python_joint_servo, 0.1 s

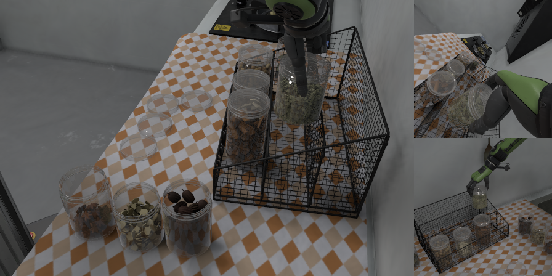R joints -42 115 91 21 72, 509 -438 265, 22 -12 -97, 68 73 7, 77, tips 15 0 124, 24 93 125, 6 91 126, -10 43 56. Torso joints 823. Camera 76 -866 605, 37 67 -64, 87 -49 0
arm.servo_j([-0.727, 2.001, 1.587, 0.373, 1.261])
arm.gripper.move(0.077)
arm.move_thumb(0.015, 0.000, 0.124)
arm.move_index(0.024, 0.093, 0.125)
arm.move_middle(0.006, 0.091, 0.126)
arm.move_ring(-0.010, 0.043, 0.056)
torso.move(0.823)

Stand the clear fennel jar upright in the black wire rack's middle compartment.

arm.servo_j([-0.726, 2.002, 1.589, 0.373, 1.262])
arm.gripper.move(0.062)
arm.move_thumb(0.016, 0.022, 0.124)
arm.move_index(0.023, 0.078, 0.126)
arm.move_middle(0.006, 0.085, 0.125)
arm.move_ring(-0.010, 0.042, 0.056)
torso.move(0.803)
